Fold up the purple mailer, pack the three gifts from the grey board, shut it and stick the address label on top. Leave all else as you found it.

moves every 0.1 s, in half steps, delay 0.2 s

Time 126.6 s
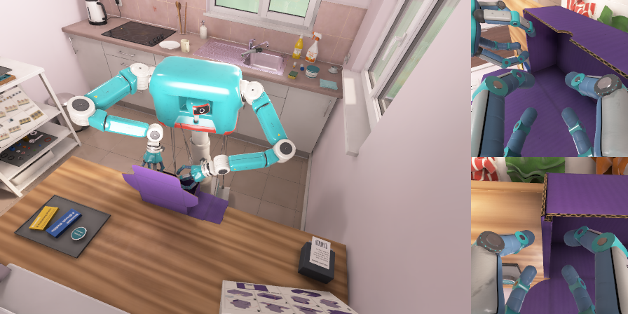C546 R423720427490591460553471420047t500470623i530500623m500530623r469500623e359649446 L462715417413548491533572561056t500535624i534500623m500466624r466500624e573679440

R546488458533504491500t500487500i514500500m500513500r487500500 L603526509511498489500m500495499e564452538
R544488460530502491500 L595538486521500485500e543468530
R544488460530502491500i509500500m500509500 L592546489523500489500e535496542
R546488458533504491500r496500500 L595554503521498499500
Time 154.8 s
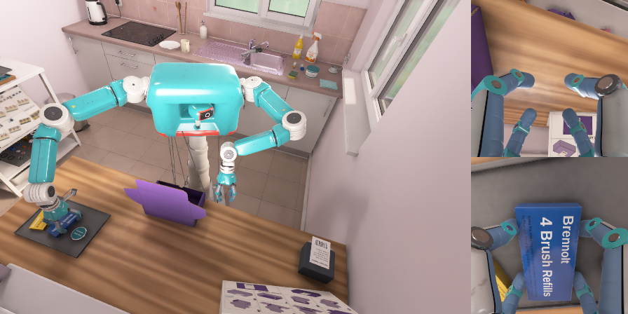C546 R345737369500600500534500406078t500453623i544500623m500545623r455500623e340650434 L511714396501591458569530566048t500530623i530500623m500469623r469500623e575640438

R531414515500516500500i487498498m499486498r516498498
R550436538500522500500i488497499m499486498r516497498
R567464563500528500500i488497499m499486498r516497498
R572480575500532500500i488497498m499486498r516497498e481464532
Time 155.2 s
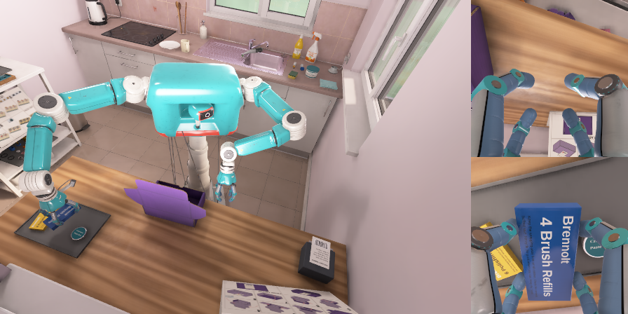C546 R352721373500600500523500403078t500453623i544500623m500545623r455500623e336641439 L511714396501591458569530566048t500530623i530500623m500469623r469500623e575640438

R574482576500532500500i487497498m498486498r516497498 L500496503
R575480578500532500500i488496498m498486498r516497498
R574480576500532500500i488496498m498486498r516496498
R572480575500532500500i488496498m498486498r516496497
